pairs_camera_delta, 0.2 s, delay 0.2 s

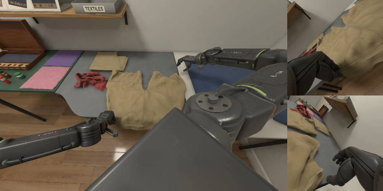R 266 -198 678, -20 41 89, -69 -70 17, 44, tips 11 11 104, 19 68 107, 2 67 106, -11 66 102, -24 68 92. L -169 141 530, 0 54 84, -2 84 -54, 0, tips 12 -31 105, 19 -44 106, 3 -43 107, -11 -38 102, -23 -40 92. Base. Head -41 54. Camera 535, 0 -58 -81

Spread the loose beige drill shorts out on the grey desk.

R: position x=-5 y=+23 z=+24 rotation rx=-7.9 ry=+12.4 rz=+4.7 grip=-1 thumb thumb_x=+1 thumb_y=+1 thumb_z=+1 index index_x=-1 index_y=+0 index_z=-1 middle middle_x=+1 middle_y=+0 middle_z=+0 ring ring_x=+0 ring_y=+0 ring_z=+0 little little_x=+0 little_y=+1 little_z=+0 | L: position x=+0 y=+0 z=+0 rotation rx=-0.1 ry=+0.0 rz=-0.1 thumb thumb_x=+5 thumb_y=-36 thumb_z=-20 index index_x=-4 index_y=+23 index_z=-12 middle middle_x=+1 middle_y=+14 middle_z=-8 ring ring_x=+0 ring_y=-1 ring_z=+1 little little_x=+0 little_y=-1 little_z=+0 | base forward=+0 left=+0 turn_left=+0.0 | head pan=+0.1 tilt=+0.0
